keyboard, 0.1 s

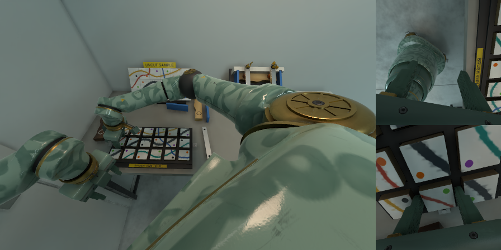R -312 500 303, -24 97 -1, -2 -2 -100, 50. L -246 425 100, 1 100 0, 33 0 94, 64. Base. Head -47 52. Camera 527, 0 78 62, 100 0 0

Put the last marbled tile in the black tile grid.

R> r1 z10
